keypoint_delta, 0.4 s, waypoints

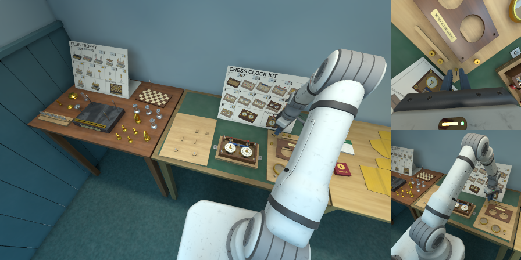R 442 712 540, 0 100 0, -78 0 -63, 16. Base. Camera 764, 0 79 61, 100 0 0

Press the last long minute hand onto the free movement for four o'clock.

R500531501496499496502499502
